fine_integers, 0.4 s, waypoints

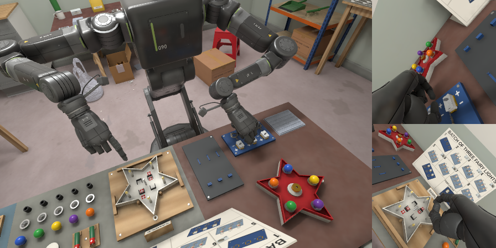R 400 -331 951, 0 0 -100, 94 34 0, 0, tips 33 78 94, 29 110 121, 5 40 64, -10 38 59, -22 37 54. L 472 130 825, 12 28 -95, -99 -8 -15, 0, tips 17 -37 107, 18 -57 108, 6 -44 73, -10 -40 64, -21 -39 58. Base. Camera 817 -205 1420, -65 20 -74, 37 93 -8
39952,-33052,95144,17988,25748,72,0,3308,7804,9404,2855,10991,12100,520,4004,6412,-1005,3794,5870,-2209,3711,5424,47240,13045,82507,-21091,19130,1437,0,1737,-3681,10659,1839,-5692,10824,611,-4378,7260,-980,-4014,6436,-2128,-3872,5784,0,0,0

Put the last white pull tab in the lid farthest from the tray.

39953,-33070,95136,17996,25750,72,0,3335,7771,9417,2850,10995,12097,521,3941,6455,-1010,3806,5874,-2185,3715,5414,47216,13053,82879,-21095,19124,1439,661,1734,-2881,10703,1738,-6502,10778,599,-4379,7428,-983,-4001,6614,-2132,-3867,5910,-11,-2,0
